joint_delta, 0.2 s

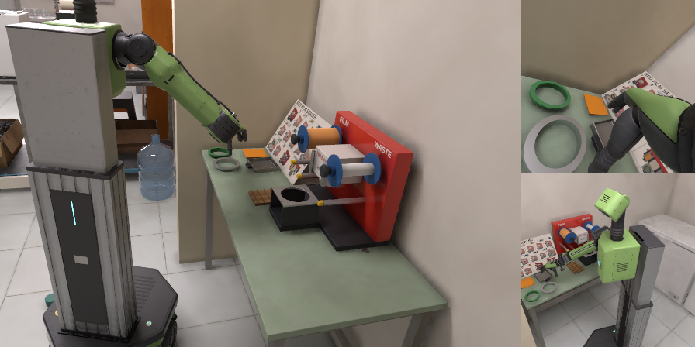R joints -25 53 113 -49 60, 420 -434 120, 20 -19 -96, 91 -34 26, 96, tips 15 -12 123, 24 106 124, 6 106 125, -10 40 66. Torso joints 746. Base. Camera -1149 -643 775, 89 5 -44, 10 -99 8

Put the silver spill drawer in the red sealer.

R496510508495511500t500501501i500500500m500500500r500500499 T472 B500500500
